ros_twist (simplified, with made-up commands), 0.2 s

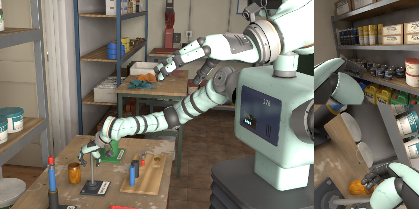R 507 -413 121, -12 -29 -95, 90 -44 3, 37, tips 13 14 104, 21 64 105, 6 65 106. L 465 306 610, 53 -52 -68, -83 -47 -29, 81, tips 13 10 103, 18 -89 104, 3 -89 105. Base. Camera 676 786 719, -32 -90 -29, -94 33 3

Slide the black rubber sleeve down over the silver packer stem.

right_twist: {linear: {x: -0.050, y: 0.117, z: 0.056}, angular: {x: 0.00, y: 0.00, z: 0.00}}
right_gripper: {position: 0.040}
right_thumb: {thumb_x: 0.000, thumb_y: 0.000, thumb_z: 0.000}
right_index: {index_x: -0.005, index_y: -0.002, index_z: 0.000}
right_middle: {middle_x: 0.000, middle_y: 0.000, middle_z: 0.000}
left_twist: {linear: {x: 0.001, y: 0.002, z: -0.001}, angular: {x: 0.00, y: 0.00, z: 0.00}}
left_gripper: {position: 0.081}
left_thumb: {thumb_x: 0.000, thumb_y: 0.000, thumb_z: 0.000}
left_index: {index_x: 0.000, index_y: 0.000, index_z: 0.000}
left_middle: {middle_x: 0.000, middle_y: 0.000, middle_z: 0.000}
cmd_vel: {linear: {x: 0.000, y: 0.000}, angular: {z: 0.00}}
